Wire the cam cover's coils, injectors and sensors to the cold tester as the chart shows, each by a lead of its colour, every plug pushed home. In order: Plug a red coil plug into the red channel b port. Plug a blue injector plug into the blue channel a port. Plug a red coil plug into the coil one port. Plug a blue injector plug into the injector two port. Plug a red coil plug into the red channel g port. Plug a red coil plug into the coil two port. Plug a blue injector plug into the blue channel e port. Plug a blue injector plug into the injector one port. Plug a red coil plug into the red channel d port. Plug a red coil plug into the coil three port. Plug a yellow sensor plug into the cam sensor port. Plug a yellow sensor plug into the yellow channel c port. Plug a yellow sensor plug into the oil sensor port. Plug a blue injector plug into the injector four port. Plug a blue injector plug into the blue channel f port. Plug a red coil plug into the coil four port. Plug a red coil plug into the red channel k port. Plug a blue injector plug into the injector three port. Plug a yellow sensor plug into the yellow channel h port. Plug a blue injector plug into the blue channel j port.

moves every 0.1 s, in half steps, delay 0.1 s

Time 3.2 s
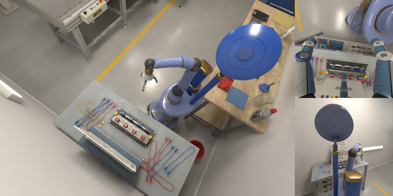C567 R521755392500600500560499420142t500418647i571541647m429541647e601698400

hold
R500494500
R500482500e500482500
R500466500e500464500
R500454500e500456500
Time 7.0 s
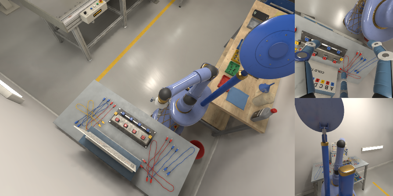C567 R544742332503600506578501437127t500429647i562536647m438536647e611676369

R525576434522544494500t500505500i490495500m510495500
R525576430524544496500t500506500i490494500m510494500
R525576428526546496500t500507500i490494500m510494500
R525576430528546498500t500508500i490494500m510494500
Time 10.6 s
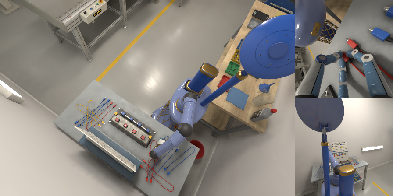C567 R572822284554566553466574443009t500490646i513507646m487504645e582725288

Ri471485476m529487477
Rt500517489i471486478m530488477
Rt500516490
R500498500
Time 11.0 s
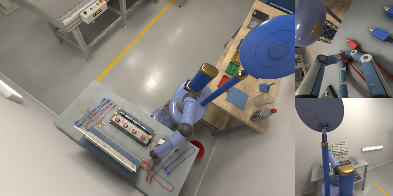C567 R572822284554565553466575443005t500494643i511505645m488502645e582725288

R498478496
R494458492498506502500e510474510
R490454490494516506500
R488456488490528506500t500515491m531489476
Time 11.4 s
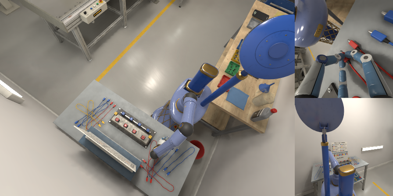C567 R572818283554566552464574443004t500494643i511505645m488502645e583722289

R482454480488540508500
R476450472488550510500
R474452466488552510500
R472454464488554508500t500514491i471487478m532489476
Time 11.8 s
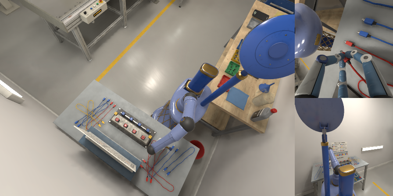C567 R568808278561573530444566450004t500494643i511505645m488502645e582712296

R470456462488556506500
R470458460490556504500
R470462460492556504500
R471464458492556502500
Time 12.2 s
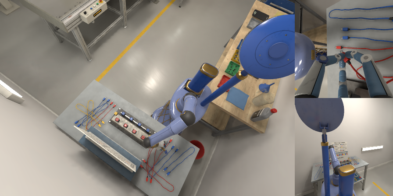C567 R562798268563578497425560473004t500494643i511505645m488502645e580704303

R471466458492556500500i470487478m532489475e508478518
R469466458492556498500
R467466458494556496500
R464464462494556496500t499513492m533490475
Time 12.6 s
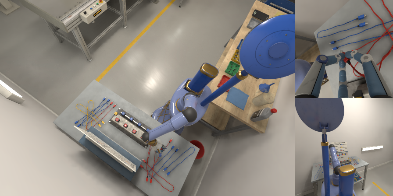C567 R556791258556577468420560503004t500494643i511506645m488502645e582699308

R462464466494556494500
R458464469494556492500
R454464477494556492500t499512492i470487477m533490473
R452462483494554490500
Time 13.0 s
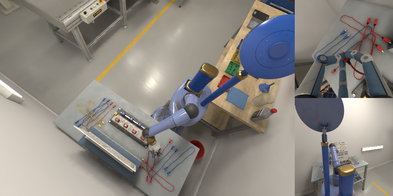C567 R547783249541573445431564533004t500494643i511506645m488502645e583695312

R450464495494554488500
R448466507494554488500
R448470521494554486500e518480524
R450474529494554484500t499511493m534490473
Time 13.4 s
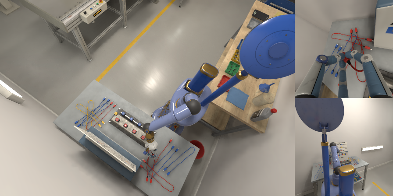C567 R535775248521567429456571554004t500494643i511506645m488502645e585691318

R452478533494554484500
R452482539494554484500
R451486541492552482500t499511494m535490472
R451492541492552482500
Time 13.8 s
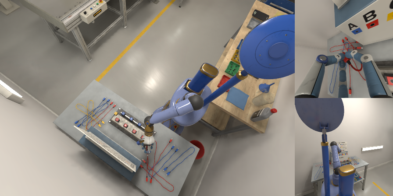C567 R523770255499563422490578562004t500494643i511506645m488502645e588687324

R455504541492552480500
R459516542490550480500
R462526528490546482500
R466530510492542482500t499510494m536490471
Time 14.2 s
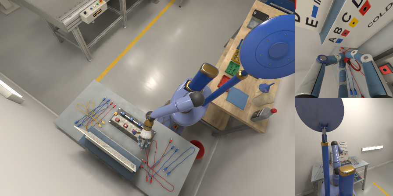C567 R513770264478559422526580554004t500494643i511506645m488502645e589685327

R470526488494532486500
R474520474496522492500
R476514470498512496500
R480508470t499510494i469487476e492518470
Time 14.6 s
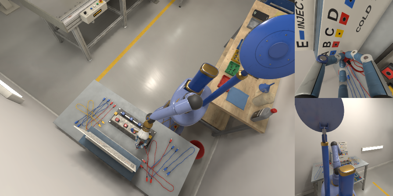C567 R505776262466558426547579541004t500494643i511506645m488502645e587688323

R488504482t499510494m536490470
Rt499509494m536491470
Rt499509495
Rt499509495m536491471
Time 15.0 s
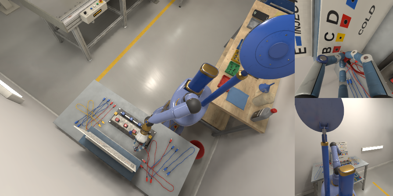C567 R503777258465558427548578540004t500494643i511506645m488502644e585690319

Rt499509495
Rt499509495
R502498500t499509495m536491470
R502498498t499509495
Rt499508495
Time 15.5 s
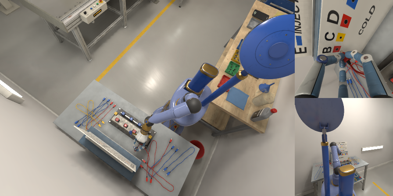C567 R503777258465558427547579540004t500494643i511506645m488502644e586690319

Rt499508495
Rt499508495
Rt499508496m536492470
R500500494498498500500t499508496
R500498484494492504500t498508496i469487475
R496498480494492504500t498508496
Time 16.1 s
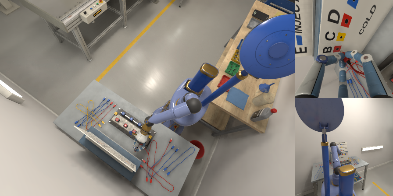C567 R503777258466558426547579540004t500494643i511506645m488502644e585690319

R494500482t498508496
R494500490t498507496
Rt498507496
Rt498507496i468487475
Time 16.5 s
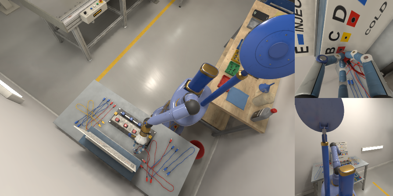C567 R502777254467555423544581539004t500494643i511506645m488502644e584692317

Rt498507496
Rt498507496
R500500498t498507497
R498500496t498507497
R496500494t498507497
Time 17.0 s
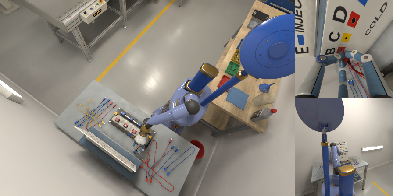C567 R502777253467555423544581539005t500494644i511505645m488502644e584692317

R494500492t498507496
R496500492t498506497m537493470
Rt498506497
Rt498506497i469488476
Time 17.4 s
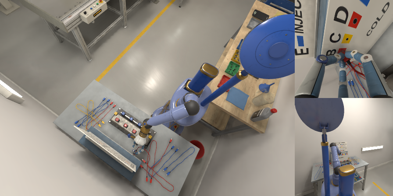C567 R501777252467555423545581539005t500494644i511506645m488502644e583693316

Rt498506497
Rt498506497
R496500496t498506497
R494500492t498506497
R492500486t498506497
R490500484t498505497
R490502482t498505497
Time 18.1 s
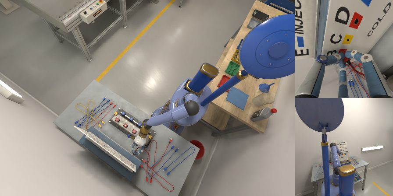C567 R501777252467555423544580539004t500494643i511506645m488503644e583693315

R488502480t498505498
Rt498505498
R492502486t500516489i472484478m528486479
R492502486
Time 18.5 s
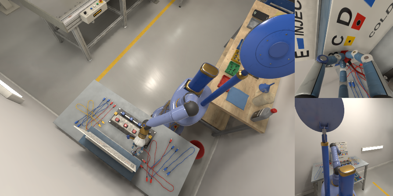C567 R500777250467556424545580539004t500496643i511507645m488504644e582694315

Rm529486478
Rt500514490
R494502488t500507496i485491491m516492491
R496502492t500500501i499500500m501500500
R500502496t500499500i501500500m499500500
R502502498t500498500i501501500m499501500
R502504500t500497500i501501500m499501500
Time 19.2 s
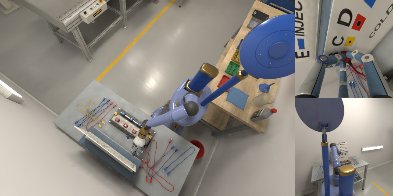C567 R499777250467555423545581539006t500496642i513508645m486505645e582694315

R502502502t500497500i501501500m499502500
R506496508t500485502i508505500m492507500
R512486518t500477504i512507501m488510501
R520478530500498502500t500481503i510506501m491508501
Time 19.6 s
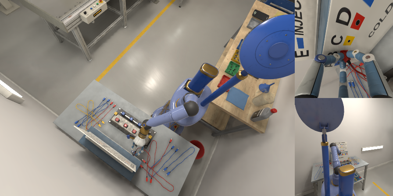C567 R500777251467555423544581539014t500490643i515509645m484506645e583693316

R528474538502492502500t500491502i505503501m496504501
R532474538504484504500
R534478534508472506500
R542482529512458508500
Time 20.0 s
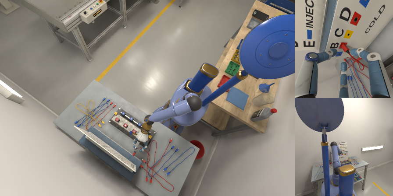C567 R506771259470555422540581542040t500472646i524514646m476514646e586687323

R550486529512450510500e504492516
R558488527512446512500
R564490519512442512500
R564494515512442510500
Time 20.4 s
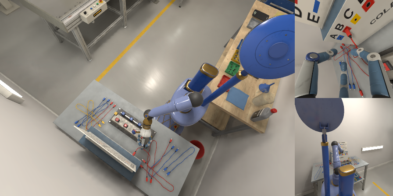C567 R517768265492560421515579559040t500472646i524514646m476514646e588685328

R566496509510442510500
R568498505510442510500
R568500501510442508500
R568500497508440506500
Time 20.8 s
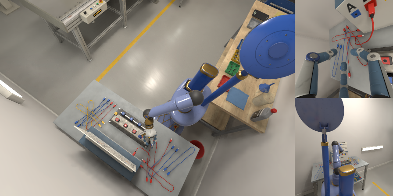C567 R533768267519567428482575564040t500472646i524514646m476514646e588684329

R568502493506440506500
R568504489506440506500
R568508487506440504500
R566514485504442502500
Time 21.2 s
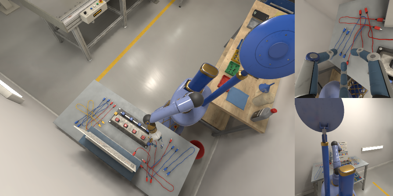C567 R548768267543572445451570553040t500472646i524514646m476514646e588686326

R562520483504442502500
R560530483504442502500e499528450
R554540481502442500500
R546550481502442500500
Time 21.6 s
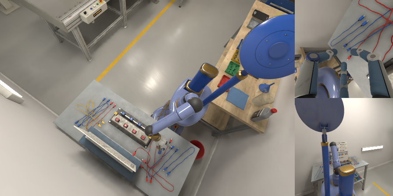C567 R563773264560574470431567529040t500472646i524514646m476514646e588690318

R538556482502442498500
R532560482504442496500
R526564482504442496500
R524568484502444496500
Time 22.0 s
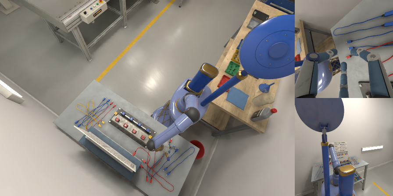C567 R571785261567574500426567498040t500472646i524514646m476514646e585700305

R522568486502444494500
R522568490504444494500
R520566492504446494500
R518558496504452494500
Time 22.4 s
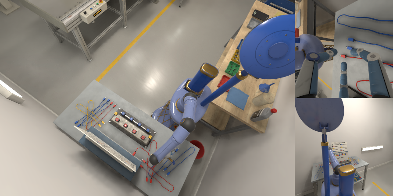C567 R576799259563571531436571469040t500472646i524514646m476514646e583716292

R516548500504462496500
R512544502502474496500
R512544506502486498500
R508536506500494500500
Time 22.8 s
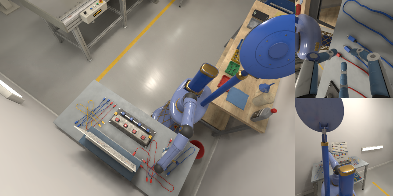C567 R579811259554567551451574454040t500472646i524514646m476514646e584729285

hold
hold
hold
R518506516t500504500i496498500m504498500e518488498
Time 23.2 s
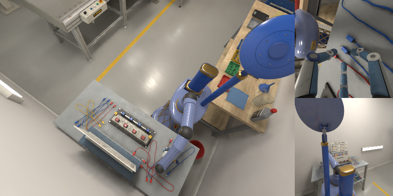C567 R580815260553567552453574453040t500472646i524514646m476514646e585731284

R532514530
R526520526500498502500t500504500i496498500
R514524516t500504500i496498500m504498500
R506522506t500504500i496498500m504498500
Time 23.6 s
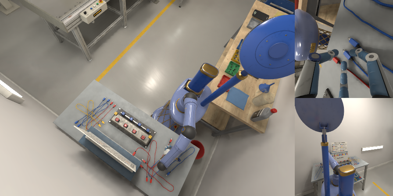C567 R585818264552567552452574452032t500476646i521512646m479512646e589728284

R502516502t500504500i496498500m504498500
Rt500504500i496497500m504498500
R500504500t500504500i496498500m504498500
Rt500504500i496499500m504498500
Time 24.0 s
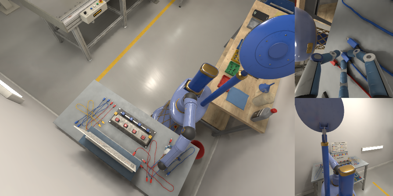C567 R585822265552567553453574452022t500481646i517509646m483509646e589729283

Rt500504500i496499500m504499500
Rt500504500i496499500m504499500
Rt500504500i501501500m499501500
Rt500504500
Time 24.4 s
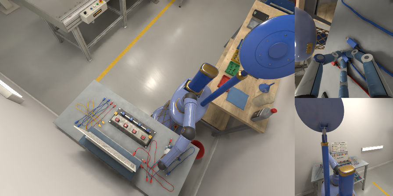C567 R585822265552567553452574452014t500486646i514507647m486507647e589729283

Rt500502499i495499498m505498498
Rt500508495i485493492m515492492
Rt500516490i474486484m526486484
Rt500521486i469483476m531484476
